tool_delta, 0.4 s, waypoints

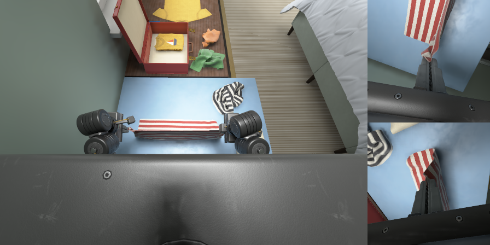R 181 632 241, -5 96 26, -1 26 -96, 2. L -261 632 244, 8 96 26, 2 26 -97, 2. Base. Head 0 66. Camera 1617, 0 91 41, 100 0 0

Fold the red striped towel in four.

R500506503498500501498 L499507503499500500498 B500500500
